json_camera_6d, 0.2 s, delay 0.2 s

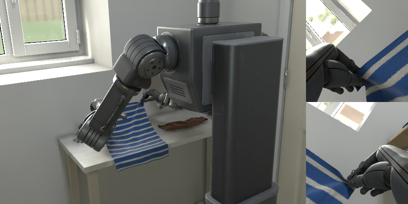R -50 -4 1640, -64 47 61, -42 -88 23, 0, tips 13 39 105, 19 43 106, 3 42 106, -11 38 102, -23 39 91. L -247 39 1521, -33 40 85, 24 91 -33, 0, tips 11 -38 105, 19 -43 106, 2 -39 106, -10 -38 102, -24 -40 92. Base. Camera 1420, -3 -96 -29
{"right": {"position": [-0.050, -0.004, 1.640], "rotation": [-0.642, 0.110, -0.759, -0.421, -0.877, 0.229], "gripper": 0.000, "thumb": [0.013, 0.039, 0.105], "index": [0.019, 0.043, 0.106], "middle": [0.003, 0.042, 0.106], "ring": [-0.011, 0.038, 0.102], "little": [-0.023, 0.039, 0.091]}, "left": {"position": [-0.247, 0.039, 1.521], "rotation": [0.911, -0.095, 0.401, 0.241, 0.912, -0.332], "gripper": 0.000, "thumb": [0.011, -0.038, 0.105], "index": [0.019, -0.043, 0.106], "middle": [0.002, -0.039, 0.106], "ring": [-0.010, -0.038, 0.102], "little": [-0.024, -0.040, 0.092]}, "base": [0.000, 0.000, 0.000]}

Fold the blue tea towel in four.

{"right": {"position": [-0.065, -0.012, 1.664], "rotation": [-0.642, 0.110, -0.759, -0.421, -0.878, 0.229], "gripper": 0.000, "thumb": [0.015, 0.064, 0.094], "index": [0.016, 0.030, 0.100], "middle": [0.004, 0.036, 0.102], "ring": [-0.011, 0.038, 0.102], "little": [-0.023, 0.039, 0.091]}, "left": {"position": [-0.263, 0.030, 1.545], "rotation": [0.911, -0.094, 0.401, 0.241, 0.912, -0.332], "gripper": 0.000, "thumb": [0.016, -0.062, 0.095], "index": [0.016, -0.029, 0.100], "middle": [0.004, -0.032, 0.102], "ring": [-0.010, -0.038, 0.102], "little": [-0.024, -0.040, 0.092]}, "base": [0.000, 0.000, 0.000]}
